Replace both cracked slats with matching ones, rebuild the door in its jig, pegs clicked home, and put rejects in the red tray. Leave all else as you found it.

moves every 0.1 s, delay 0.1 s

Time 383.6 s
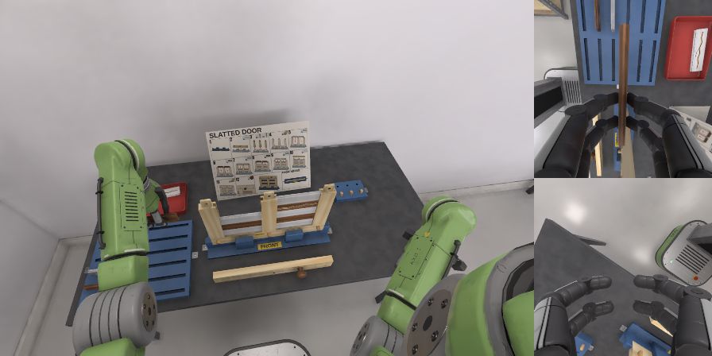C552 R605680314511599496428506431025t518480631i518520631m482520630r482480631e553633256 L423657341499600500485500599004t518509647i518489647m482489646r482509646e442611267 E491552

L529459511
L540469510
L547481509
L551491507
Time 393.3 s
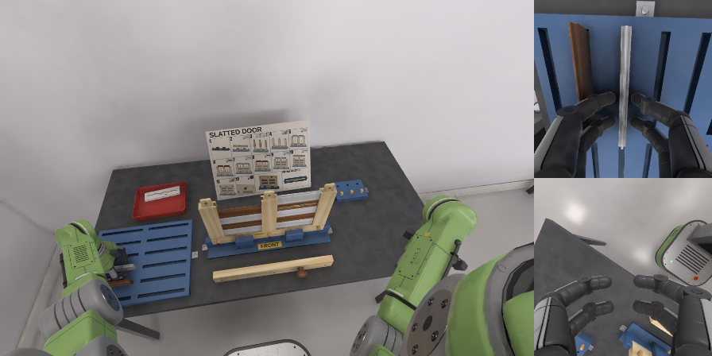C552 R605679314511599496428506431025t518480631i518520631m482520630r482480631e553634256 L372719323499600500485500599020t518518646i518482647m482482647r482518646e419626270 E491552

hold
hold
Lt500495500i500505500m500505500r500495500
hold
Lt500495500i500505500m500505500r500495500
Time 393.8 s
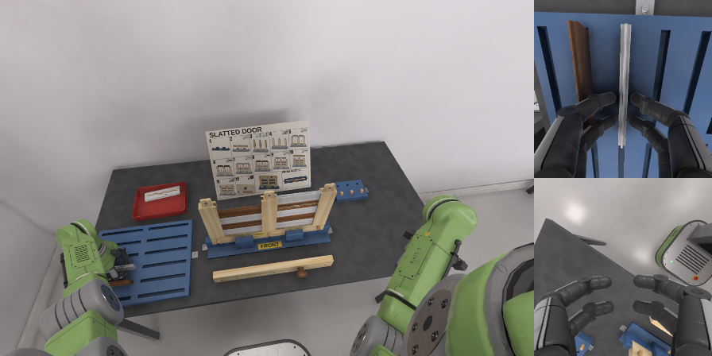C552 R605679314511599496428506431025t518480631i518520631m482520630r482480631e553634256 L372719323499600500485500599016t518516646i518484647m482484647r482516647e419626270 E491552

Lt500495500i500505500m500505500r500495500
Lt500495500i500505500m500505500r500495500
Lt500498500i500505500m500506500r500495500
Lt500497499i500505498m500506498r500495498
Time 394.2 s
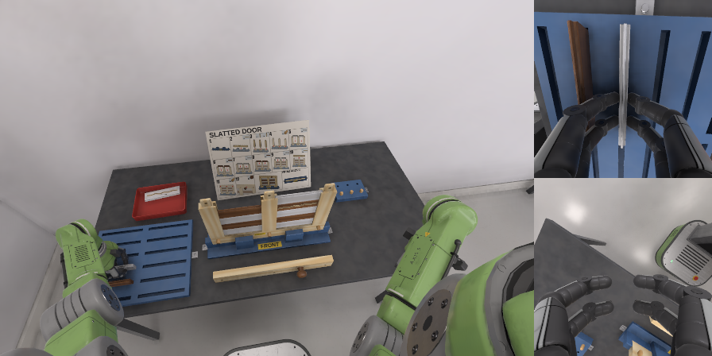C552 R605679314511599496428506431025t518480631i518520631m482520630r482480631e553634256 L372719323499600500485500599007t518511647i518488648m482488648r482511647e419626270 E491552

Lt500491495i500514493m500514493r500487493
Lt500485492i500521488m500522488r500479488
Lt500484492i500522488m500523487r500477488
Lm500522488
Li500521489r500478489
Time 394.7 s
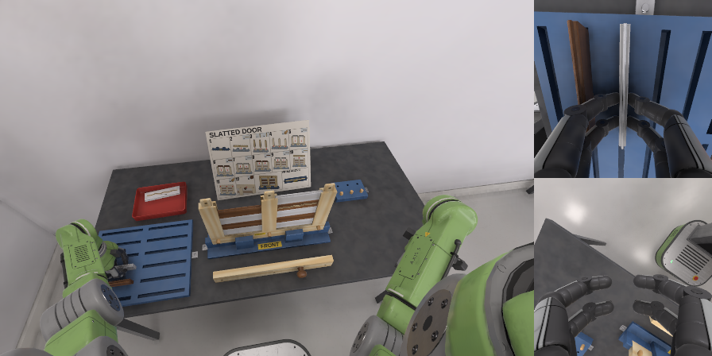C552 R606679314511599496428506431025t518480631i518520631m482520630r482480631e553634256 L372719323499600500485500599004t518510646i518490646m482490646r482510646e419626270 E491552

L500493499
L500484499
L501473499
L502462500
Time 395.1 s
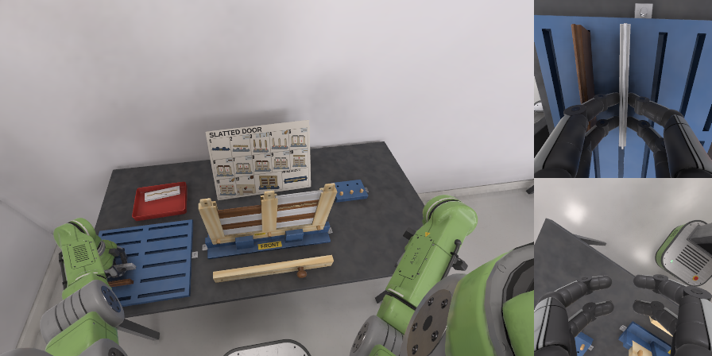C552 R606679314511599496428506431025t518480631i518520631m482520630r482480631e553634256 L372717323499600500485500599004t518510646i518490646m482490646r482510646e420626269 E491552

L508456502
L518454506
L527454510
L533455513
